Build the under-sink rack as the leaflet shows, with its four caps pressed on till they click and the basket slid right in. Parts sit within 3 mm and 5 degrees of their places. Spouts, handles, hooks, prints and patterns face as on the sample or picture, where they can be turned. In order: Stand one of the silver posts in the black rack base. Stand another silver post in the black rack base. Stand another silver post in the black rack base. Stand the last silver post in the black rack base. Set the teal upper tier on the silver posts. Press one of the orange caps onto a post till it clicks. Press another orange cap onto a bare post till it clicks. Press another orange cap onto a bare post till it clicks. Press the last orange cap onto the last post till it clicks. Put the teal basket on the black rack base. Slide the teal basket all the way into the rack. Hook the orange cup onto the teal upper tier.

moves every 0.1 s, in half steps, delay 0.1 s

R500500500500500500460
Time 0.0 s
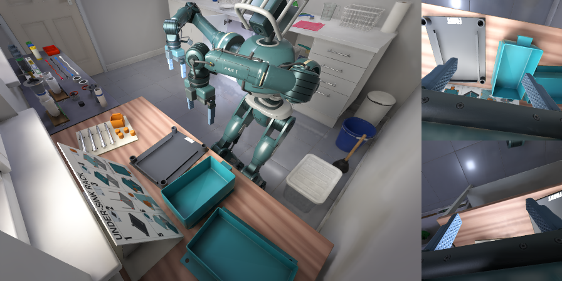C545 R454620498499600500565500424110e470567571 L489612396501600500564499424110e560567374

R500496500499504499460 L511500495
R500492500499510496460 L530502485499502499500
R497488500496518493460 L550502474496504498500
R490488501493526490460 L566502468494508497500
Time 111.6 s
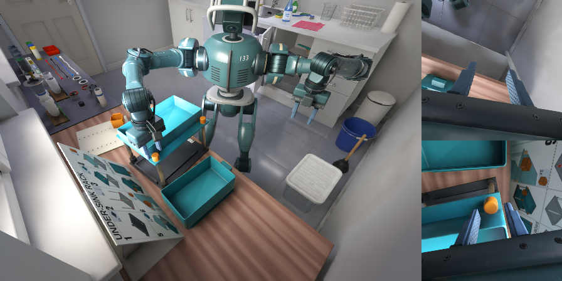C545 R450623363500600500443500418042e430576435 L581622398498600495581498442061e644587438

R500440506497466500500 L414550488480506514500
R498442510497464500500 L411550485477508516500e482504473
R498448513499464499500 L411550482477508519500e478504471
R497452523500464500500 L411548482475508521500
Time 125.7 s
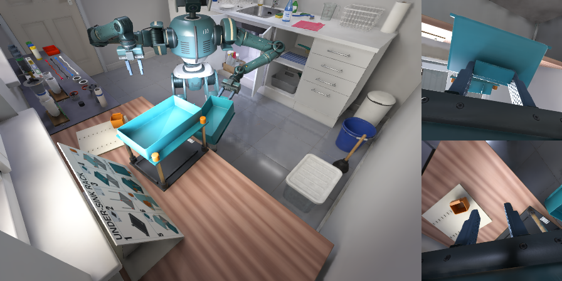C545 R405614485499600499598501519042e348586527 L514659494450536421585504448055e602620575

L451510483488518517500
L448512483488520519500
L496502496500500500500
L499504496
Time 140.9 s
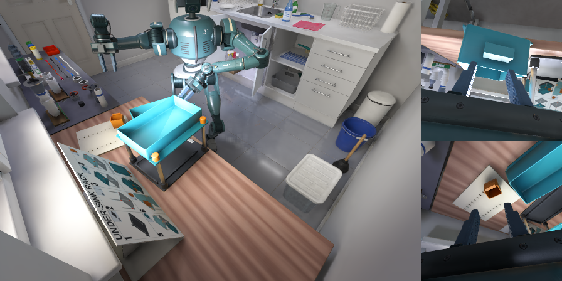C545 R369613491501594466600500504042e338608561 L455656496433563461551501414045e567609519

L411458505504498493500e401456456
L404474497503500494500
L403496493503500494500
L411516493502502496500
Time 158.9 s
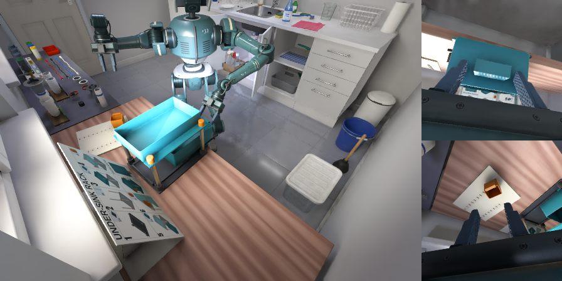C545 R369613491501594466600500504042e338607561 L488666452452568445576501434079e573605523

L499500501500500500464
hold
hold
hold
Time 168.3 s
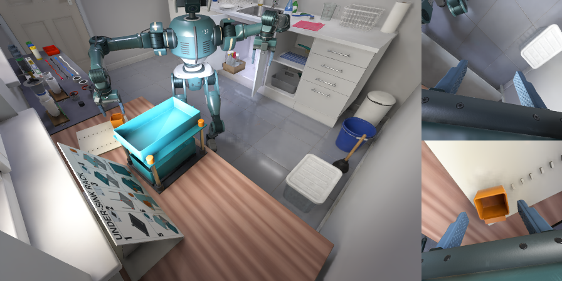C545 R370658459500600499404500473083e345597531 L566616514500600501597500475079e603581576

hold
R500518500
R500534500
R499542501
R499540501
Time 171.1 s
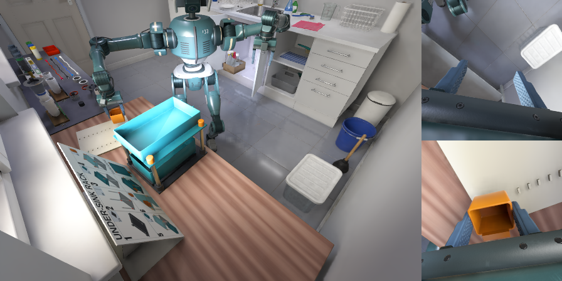C545 R374660459500600498409499458062e346598530 L566616514500600501597500475079e603581576

R568440502500464500500
R574444502501464499500
R579446499501464499500
R583444501501464499500
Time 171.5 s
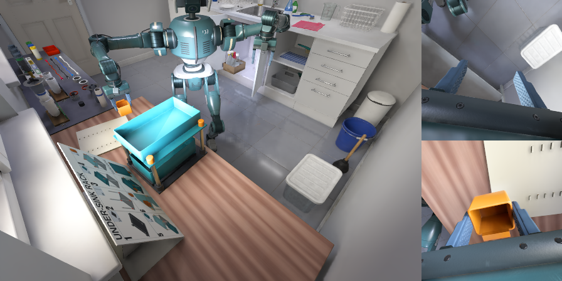C545 R388647460500600498424499435062e348594525 L566616514500600501597500475079e603582576

R585444502501464499500
R586444504500464500500e537468457
R588444502500464500500e541464459
R588444502500464500500e544468459
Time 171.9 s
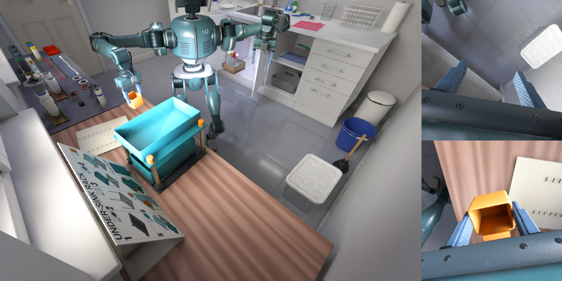C545 R406635461501600499444500417062e355588517 L566616514500600501597500475079e603581576

R589446504501464499500e549468459
R589448504500464497500
R586450504499464499500
R586452504500464500500
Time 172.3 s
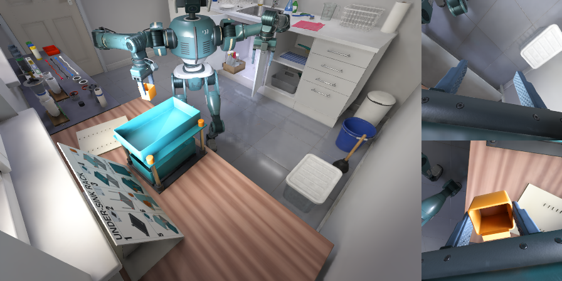C545 R425623462501600500469500405062e366581508 L566616514500600501597500475079e603582576

R585458499500464500500
R582462494500464500500
R580468488500464500500
R580476482499464499500e571480474
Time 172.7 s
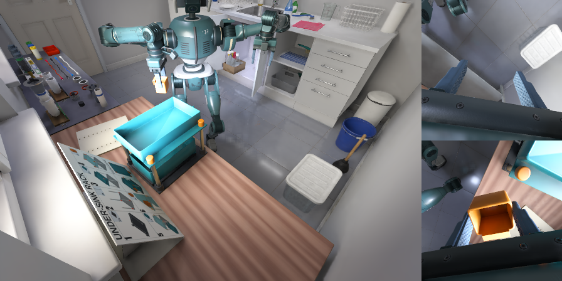C545 R443613462500600500496500400062e380575500 L566616514500600501597500475079e603582576

R576484475499464499500e574484477
R570488469499464499500
R565496466500464500500
R560500465500464500500
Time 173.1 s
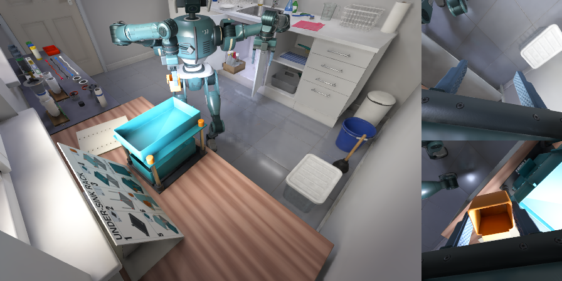C545 R460609457501600500524500403062e397572495 L566616514500600501597500475079e603582576

R555504462499464499500
R551508458499464499500
R545512457499464499500
R538516459497464500500
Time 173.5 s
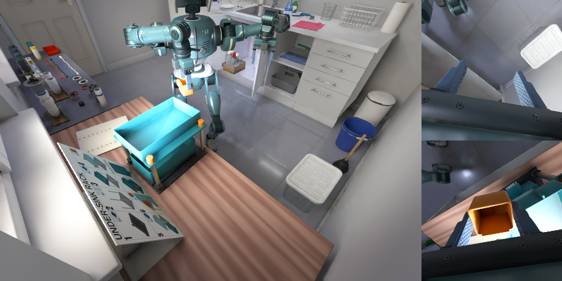C545 R472610449501600501549500413062e413574492 L566616514500600501597500475079e603582576

R528522460499464501500
R515526461499466501500
R504524469499474499500
R495520480499482499500
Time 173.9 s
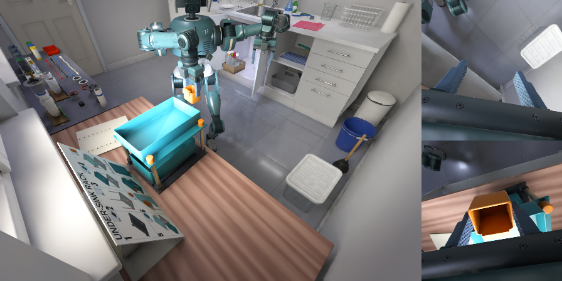C545 R479615440500600500572500430062e427578491 L567616514500600501597500475079e603582576

R495510491500490500500 L500500500
R499502499500496500500
hold
hold
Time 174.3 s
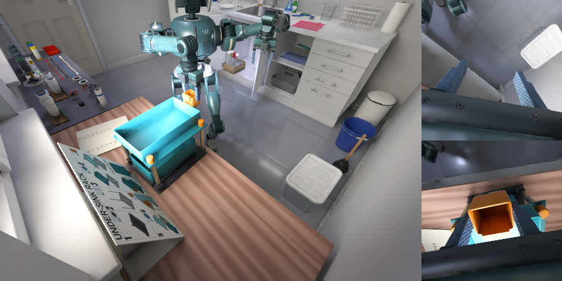C545 R478617438501600500576499435062e427579491 L567616514500600501597500475079e603582576

R496506496
R493512493
R492514491
R493512493499500501500
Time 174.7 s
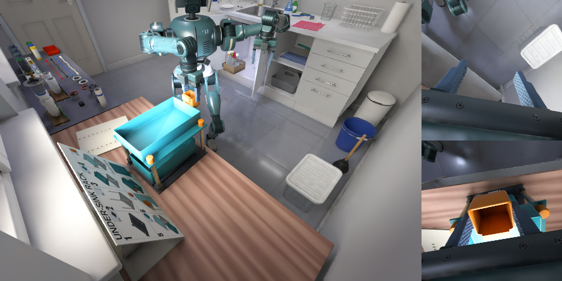C545 R477619437501600500576499435062e427580490 L567616514500600501597500475079e603582576

R496512496
R499512499
R500512500
R500512500
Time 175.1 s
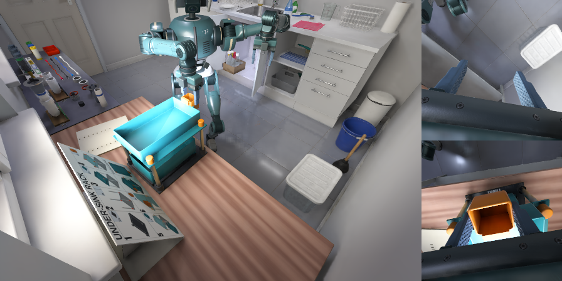C545 R477621436500600500576499435062e426581490 L567616514500600501597500475079e603582576

R500516500
R500518500
R500518500
R500514500
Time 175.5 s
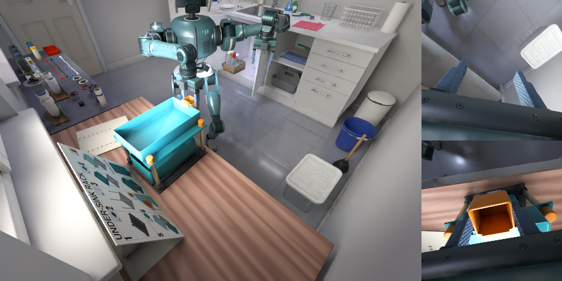C545 R477625436500600500576499435062e425583489 L567616514500600501597500475079e603582576

R500508500
R500504500
hold
hold
R500504500501500501516
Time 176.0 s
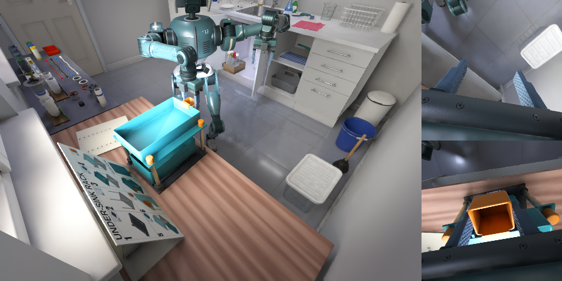C545 R477626436501600499576499435062e424583489 L567616514500600501597500475079e603582576

hold
hold
hold
hold
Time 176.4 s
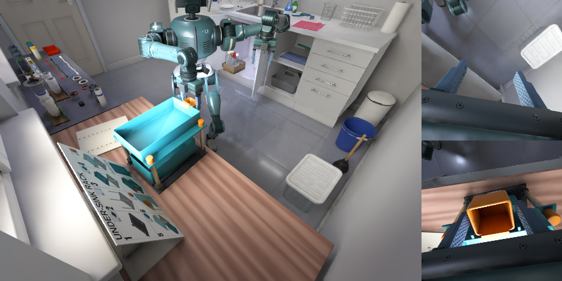C545 R477627436500600500576500435078e425583489 L567616514500600501597500475079e603582576

hold
R500480500
R500460500
R501444501
R506440506
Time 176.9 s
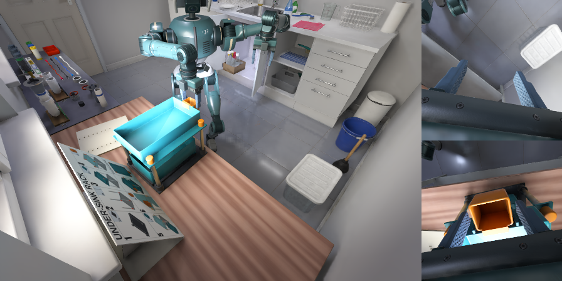C545 R477621436500600500576500435078e427580490 L567616514500600501597500475079e603582576

R515440516
R523440528
R530444535
R532452536
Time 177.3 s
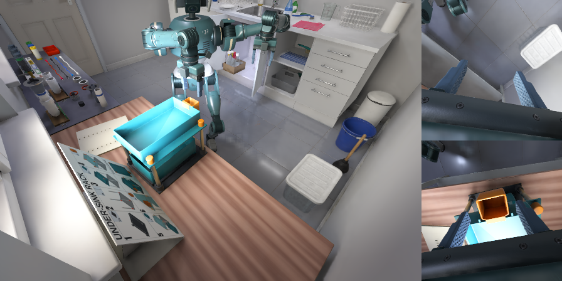C545 R480610439500600500576500435078e431575493 L567616514500600501597500475079e603582576

R528464529
R519474520
R510488513501500499500
hold
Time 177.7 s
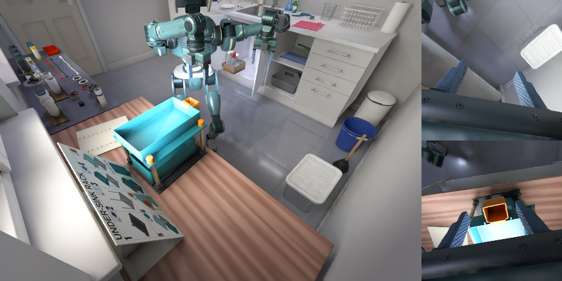C545 R485601446500600500576500435078e434571495 L567616514500600501597500475079e603582576

hold
hold
hold
hold
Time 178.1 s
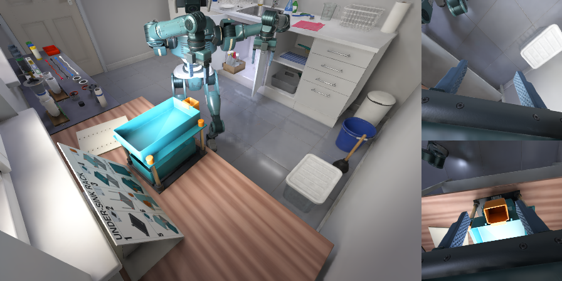C545 R486601447500600500576500435078e434571495 L567616514500600501597500475079e603582576

hold
hold
hold
hold
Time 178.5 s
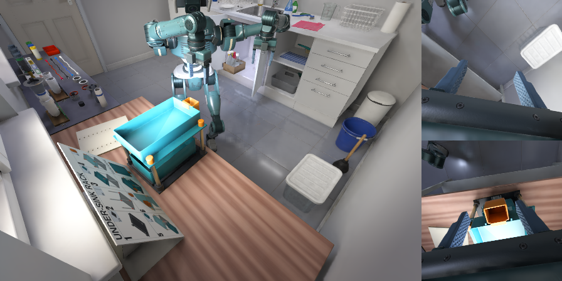C545 R486601446500600500576500435078e434571495 L567616514500600501597500475079e603582576

hold
hold
hold
hold
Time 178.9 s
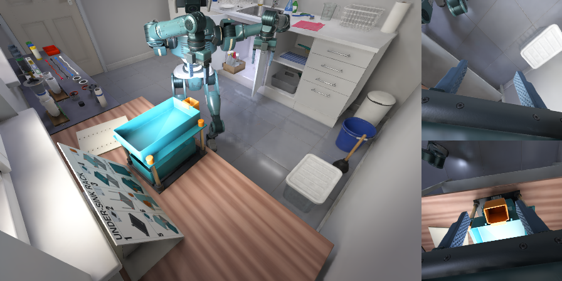C545 R486601446500600500576500435078e434571495 L567616514500600501597500475079e603582576

done
